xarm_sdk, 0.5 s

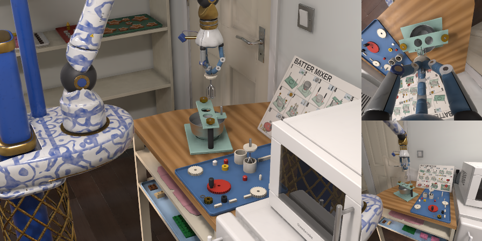R 501 -36 1072, 1 -2 -100, 88 48 0, 2, tips 0 -6 146, 8 4 146, -10 6 146. Base. Camera -266 -1564 1753, 35 82 -45, 91 -41 -4
arm.set_servo_cartesian([500.8, -36.3, 1071.8, -179.9, 1.0, 118.9])
arm.set_gripper_position(10)
arm.move_thumb(0.0, -6.4, 145.9)
arm.move_index(7.8, 4.5, 146.0)
arm.move_middle(-9.6, 5.6, 146.1)
base.move(0.0, 0.0, 0.0)

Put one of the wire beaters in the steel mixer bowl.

arm.set_servo_cartesian([497.5, -3.7, 1033.9, -179.8, 0.6, 128.9])
arm.set_gripper_position(0)
arm.move_thumb(0.0, 4.5, 139.9)
arm.move_index(-8.1, -3.4, 136.0)
arm.move_middle(7.2, -2.6, 135.2)
